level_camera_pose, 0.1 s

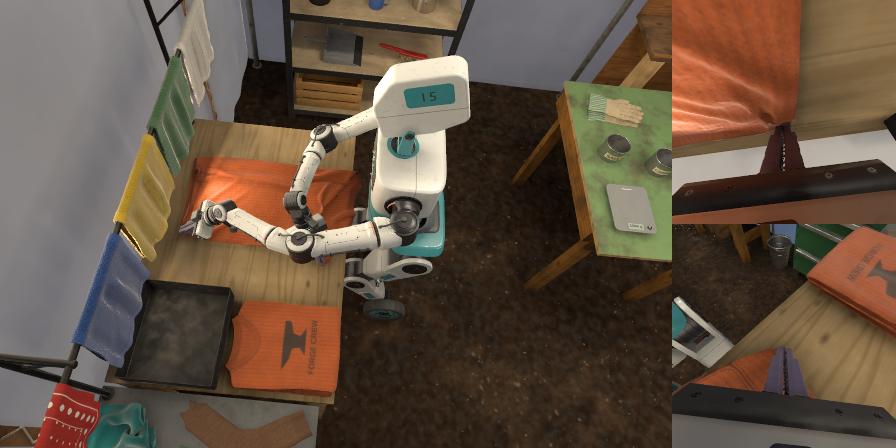R 27 1484 610, 35 81 -47, -86 8 -50, 3. L -468 1484 717, -70 71 6, -8 0 -100, 3. Base. Camera 2304, 5 89 45, 100 -6 0
R507871402535581453414508450003 L383871429430571506492500400003 B500500500

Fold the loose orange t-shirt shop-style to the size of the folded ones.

R507871403535582454415507449005 L383871429431572506492500400006
